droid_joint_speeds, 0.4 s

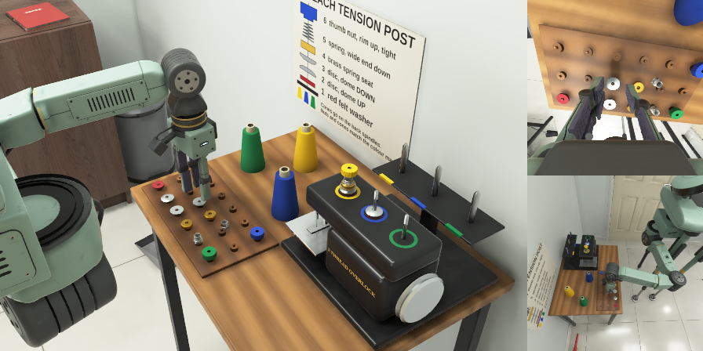R joints -102 91 83 115 86 95 160, 541 313 54, 1 0 -100, 12 -99 1, 36. Torso joints 580. Base. Camera 220 -506 715, 40 70 -59, 85 -52 -3

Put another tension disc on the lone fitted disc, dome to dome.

[-0.01, -0.03, 0.04, 0.00, 0.04, -0.03, -0.02, 0.70, 0.000, 0.000, 0.000, 0.000]
